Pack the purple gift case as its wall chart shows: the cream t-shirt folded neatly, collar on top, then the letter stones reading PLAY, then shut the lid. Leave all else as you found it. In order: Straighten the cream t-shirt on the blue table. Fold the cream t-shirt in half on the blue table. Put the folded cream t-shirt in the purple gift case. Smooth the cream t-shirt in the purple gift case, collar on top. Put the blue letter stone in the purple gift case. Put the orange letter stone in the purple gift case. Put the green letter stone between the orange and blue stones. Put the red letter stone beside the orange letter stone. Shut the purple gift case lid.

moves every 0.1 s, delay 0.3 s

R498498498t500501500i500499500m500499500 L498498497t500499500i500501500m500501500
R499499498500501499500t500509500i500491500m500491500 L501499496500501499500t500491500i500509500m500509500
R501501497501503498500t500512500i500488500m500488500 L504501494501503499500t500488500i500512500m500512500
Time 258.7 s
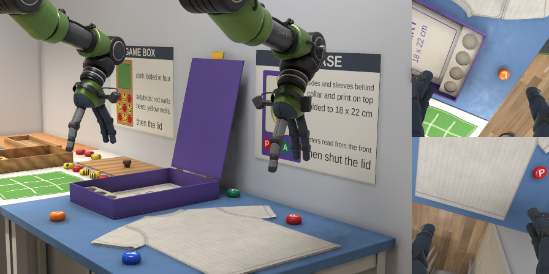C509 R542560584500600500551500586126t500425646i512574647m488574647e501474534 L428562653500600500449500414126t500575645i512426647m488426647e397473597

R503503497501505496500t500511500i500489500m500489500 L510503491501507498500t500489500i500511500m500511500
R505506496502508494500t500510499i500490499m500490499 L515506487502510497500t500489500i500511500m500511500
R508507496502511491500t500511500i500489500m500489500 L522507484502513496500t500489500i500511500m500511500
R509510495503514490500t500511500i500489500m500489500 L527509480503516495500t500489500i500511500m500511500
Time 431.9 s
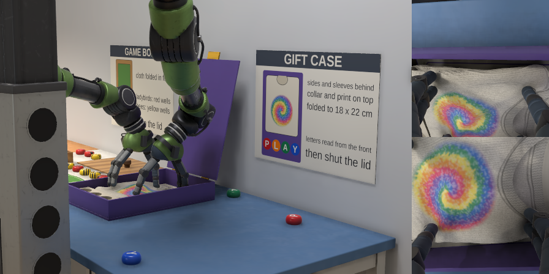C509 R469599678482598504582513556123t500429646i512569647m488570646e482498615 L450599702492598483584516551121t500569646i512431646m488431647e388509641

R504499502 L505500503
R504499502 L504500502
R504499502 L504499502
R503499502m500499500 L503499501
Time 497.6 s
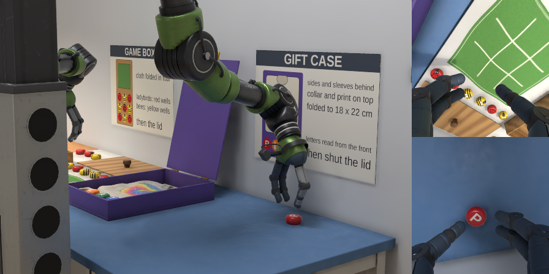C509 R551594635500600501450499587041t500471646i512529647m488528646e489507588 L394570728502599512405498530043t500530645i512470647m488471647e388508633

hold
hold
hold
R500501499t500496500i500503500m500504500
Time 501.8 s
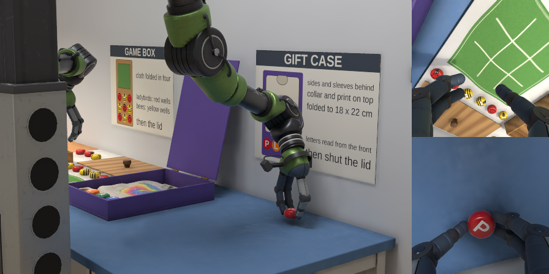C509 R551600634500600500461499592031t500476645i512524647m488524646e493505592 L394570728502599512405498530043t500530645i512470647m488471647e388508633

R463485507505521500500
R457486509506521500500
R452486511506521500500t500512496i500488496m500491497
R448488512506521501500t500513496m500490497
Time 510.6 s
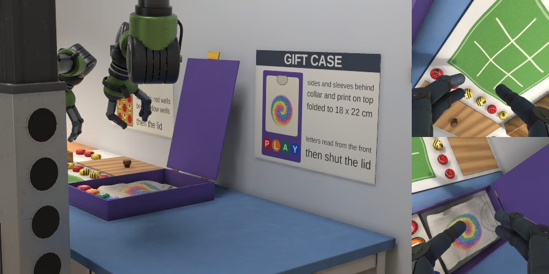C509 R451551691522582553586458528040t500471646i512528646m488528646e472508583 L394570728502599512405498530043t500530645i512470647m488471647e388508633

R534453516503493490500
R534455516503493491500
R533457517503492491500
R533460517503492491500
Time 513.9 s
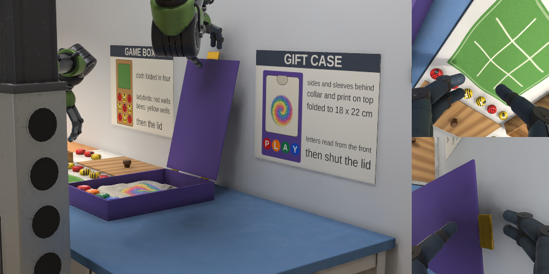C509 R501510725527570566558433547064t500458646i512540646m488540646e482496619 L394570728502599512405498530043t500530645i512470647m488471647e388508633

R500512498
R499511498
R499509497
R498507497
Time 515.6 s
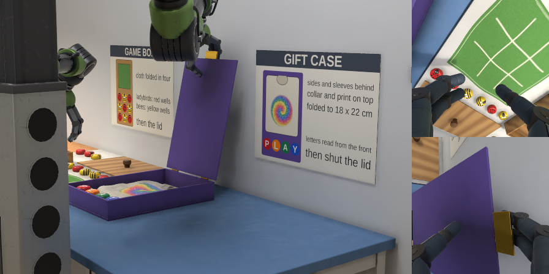C509 R499517723525570567559434547053t500464646i512535646m488535646e482498615 L394570728502599512405498530043t500530645i512470647m488471647e388508633

R476496475504495504500
R473496474505494504500t500495502i500501501m500502501
R472496473506494503500
R471497473506494503500t500492502
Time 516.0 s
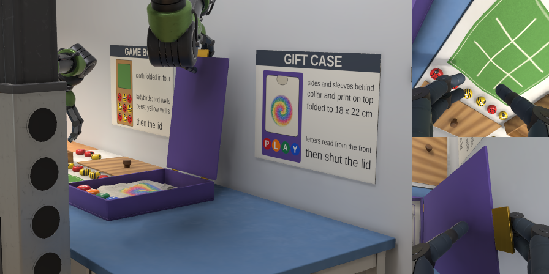C509 R494516717519569570559435548032t500476643i512526645m488526645e481501609 L394570728502599512405498530043t500530645i512470647m488471647e388508633

R471499473506494503500
R471501473506494503500
R470503472506494503500
R470505472507495503500
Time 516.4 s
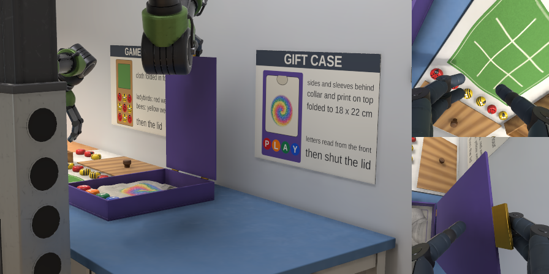C509 R485515709512565575559435548041t500470646i512529647m488528646e478505600 L394570728502599512405498530043t500530645i512470647m488471647e388508633

R471507472506495502500
R471509473506495502500
R471510474506495502500
R471512474505495502500
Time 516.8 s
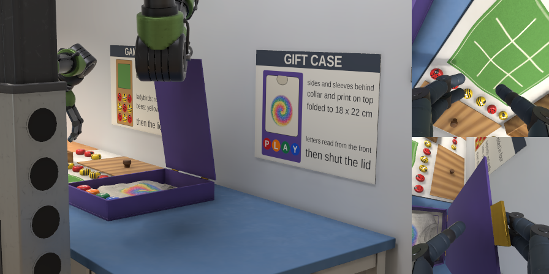C509 R475516701505560580558433547042t500470645i512529647m488529647e476508588 L394570728502599512405498530043t500530645i512470647m488471647e388508633

R472513474505496501500
R472514475504496500500
R472516475504497500500
R472517476504497500500
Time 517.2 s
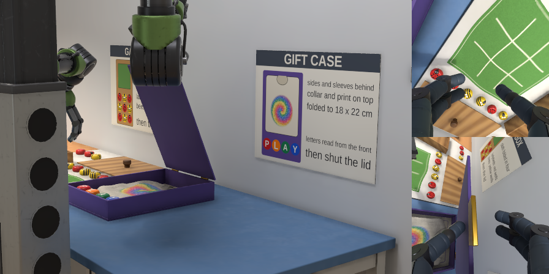C509 R466520693500555583557432546042t500470645i512529647m488529647e475509576 L394570728502599512405498530043t500530645i512470647m488471647e388508633

R473519476504498499500
R473520476503498499500
R473522477503498499500
R474523478503498499500
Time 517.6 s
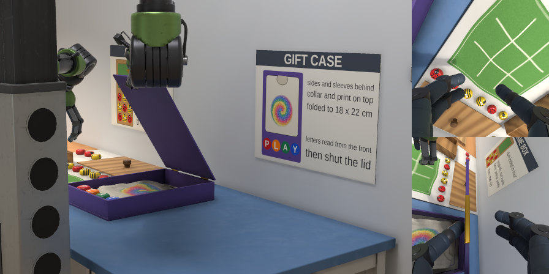C509 R457525685497552586555429545042t500470645i512529647m488529647e475509565 L394570728502599512405498530043t500530645i512470647m488471647e388508633

R475524478503499499500
R476526479503499498500
R477527480502499498500
R477528480502499497500
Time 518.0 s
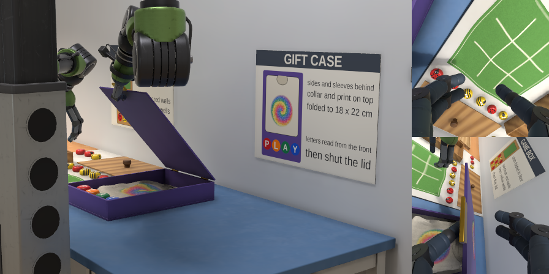C509 R448532679496549587553427543042t500470645i512529647m488529647e478508556 L394570728502599512405498530043t500530645i512470647m488471647e388508633

R478529481502500497500
R479530482503500497500t500501500
R480531483
R481532484502499497500
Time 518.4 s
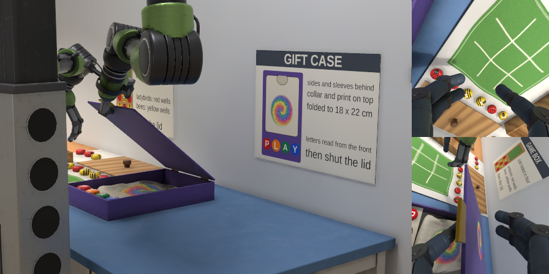C509 R441540673497547588551425541042t500470645i512529647m488529647e482506551 L394570728502599512405498530043t500530645i512470647m488471647e388508633

R482533484502499497500
R482534485502500497500
R483534485502500498500
R484535487502500498500
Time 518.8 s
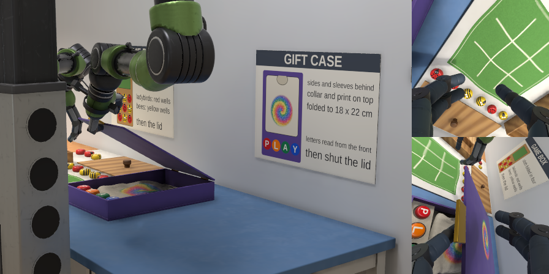C509 R435550667499544590549422539042t500470645i512529647m488529647e487506550 L394570728502599512405498530043t500530645i512470647m488471647e388508633

R486534488
R487533490501499499500
R489531491501499499500
R490528492
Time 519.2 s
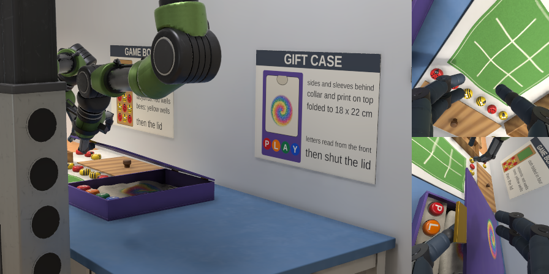C509 R429562663500542591547420537042t500470645i512529647m488529647e490506552 L394570728502599512405498530043t500530645i512470647m488471647e388508633

R492524494501500499500
R494520495
R495516496t500502501
R497513496500500499500
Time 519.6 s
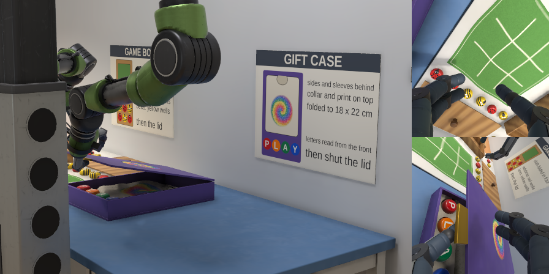C509 R426570661500541591545419537042t500470645i512529647m488529647e489507556 L394570728502599512405498530043t500530645i512470647m488471647e388508633

R498508497
Rt500501500
R499501499
Rt500500499
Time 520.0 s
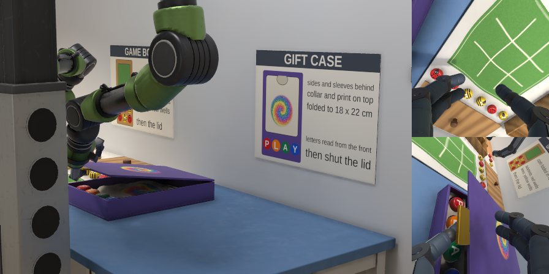C509 R425577660501540591545418536041t500470646i512529647m488529647e488507558 L394570728502599512405498530043t500530645i512470647m488471647e388508633

hold
Rt500500499
R500500499
R499502499
R499504499
R498506498
R498508498
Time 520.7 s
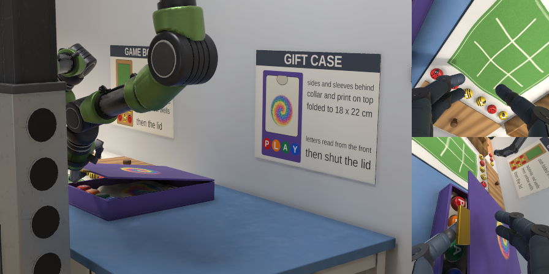C509 R424577660501541591544418536042t500470646i512529647m488529647e488507559 L394570728502599512405498530043t500530645i512470647m488471647e388508633

R497510497
R497512497
R498513497
R498513497
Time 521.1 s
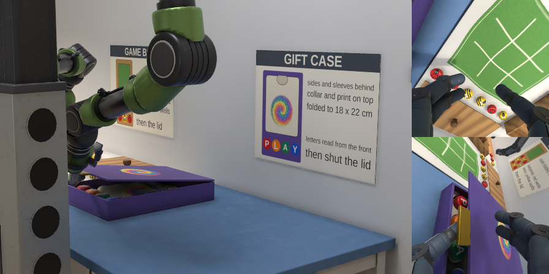C509 R424580659501541591544418536042t500470645i512529647m488529647e487507559 L394570728502599512405498530043t500530645i512470647m488471647e388508633

R499513498
R499513498
R499512498
R499512498
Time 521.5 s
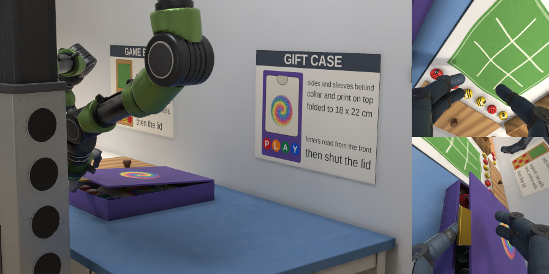C509 R423584659501541591544418536042t500470645i512529647m488529647e486508561 L394570728502599512405498530043t500530645i512470647m488471647e388508633

R499511498
R499511499
R499511499
R499511499
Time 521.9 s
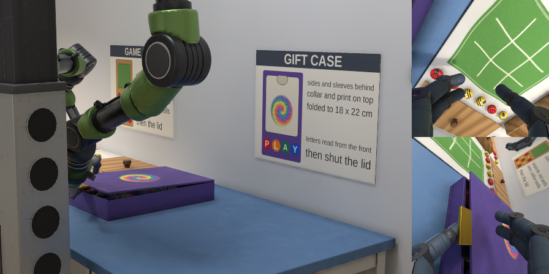C509 R423588658501541591545418536042t500470645i512529647m488529647e485508562 L394570728502599512405498530043t500530645i512470647m488471647e388508633

R499511499
R500511499
R500511499
R500510499
